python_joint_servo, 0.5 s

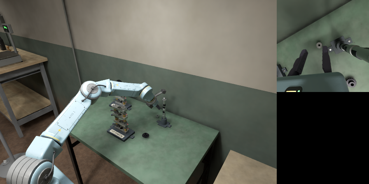R joints -22 69 -52 62 -108 -43 -4, 831 -15 99, 54 -15 -83, -27 -96 0, 43. Torso joints 492. Base. Camera -26 -592 767, 67 58 -47, 63 -77 -5
arm.servo_j([-0.390, 1.208, -0.909, 1.076, -1.888, -0.749, -0.069])
arm.gripper.move(0.043)
torso.move(0.492)
base.move(0.000, 0.000, 0.000)

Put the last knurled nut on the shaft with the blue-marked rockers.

arm.servo_j([-0.343, 1.249, -0.858, 1.025, -1.852, -0.703, -0.180])
